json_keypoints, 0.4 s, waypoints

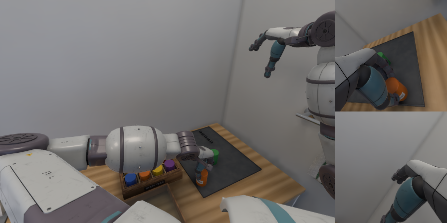R 788 99 539, 52 24 -82, 74 35 57, 119, tips 21 -14 152, 30 130 154, 6 130 155. L 572 270 79, 1 0 -100, -91 40 0, 41, tips 22 -26 153, 34 -88 155, 8 -89 154. Base. Camera 62 257 663, 83 28 -48, 30 -95 -3
{"right": {"points": [725.5, 70.7, 637.7, 736.4, 75.0, 499.6, 839.7, 123.3, 579.1], "thumb": [21.3, -13.6, 151.9], "index": [29.9, 129.6, 153.6], "middle": [5.8, 130.3, 154.5]}, "left": {"points": [571.0, 269.8, 198.7, 543.5, 282.2, 78.6, 599.7, 257.4, 78.9], "thumb": [21.7, -26.4, 153.1], "index": [33.6, -87.7, 154.7], "middle": [8.5, -88.7, 154.4]}, "base": [0.0, 0.0, 0.000]}

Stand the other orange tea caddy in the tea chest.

{"right": {"points": [725.8, 70.8, 637.6, 736.6, 75.1, 499.4, 839.9, 123.4, 579.0], "thumb": [21.2, -13.5, 151.9], "index": [30.0, 129.5, 153.6], "middle": [5.7, 130.2, 154.5]}, "left": {"points": [574.2, 284.8, 249.5, 553.2, 294.1, 129.4, 596.4, 275.8, 129.6], "thumb": [22.8, -43.1, 150.0], "index": [32.7, -79.0, 152.8], "middle": [8.2, -81.2, 152.5]}, "base": [0.1, 0.0, 0.000]}
